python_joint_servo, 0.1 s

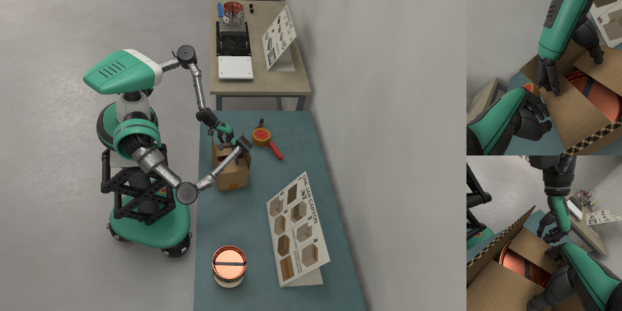R joints 51 43 -32 97 88 -90 -52, 493 -172 924, 2 0 -100, 5 100 0, 96, tips 16 -6 124, 21 106 124, 4 107 125, -13 107 122, -28 105 102. L joints 114 14 -114 109 60 -70 102, 464 -59 907, 0 -1 -100, -100 5 0, 6, tips 15 -36 124, 21 -57 125, 4 -58 125, -13 -58 122, -27 -60 109. Torso joints 237. Base. Camera 194 -1206 2209, 17 62 -77, 97 -22 4
right.servo_j([0.886, 0.754, -0.554, 1.689, 1.533, -1.563, -0.901])
right.gripper.move(0.096)
right.move_thumb(0.016, -0.006, 0.124)
right.move_index(0.021, 0.106, 0.124)
right.move_middle(0.004, 0.107, 0.125)
right.move_ring(-0.013, 0.107, 0.122)
right.move_little(-0.028, 0.105, 0.102)
left.servo_j([1.989, 0.242, -1.983, 1.899, 1.043, -1.214, 1.783])
left.gripper.move(0.006)
left.move_thumb(0.015, -0.036, 0.124)
left.move_index(0.021, -0.057, 0.125)
left.move_middle(0.004, -0.058, 0.125)
left.move_ring(-0.013, -0.058, 0.122)
left.move_little(-0.027, -0.060, 0.109)
torso.move(0.237)
base.move(0.000, 0.000, 0.000)

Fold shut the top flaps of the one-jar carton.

right.servo_j([0.880, 0.754, -0.556, 1.677, 1.533, -1.562, -0.912])
right.move_thumb(0.014, -0.012, 0.123)
right.move_middle(0.004, 0.104, 0.125)
left.servo_j([1.989, 0.239, -1.982, 1.894, 1.045, -1.213, 1.779])
left.gripper.move(0.007)
left.move_thumb(0.015, -0.037, 0.124)
left.move_ring(-0.013, -0.059, 0.122)
left.move_little(-0.027, -0.061, 0.109)
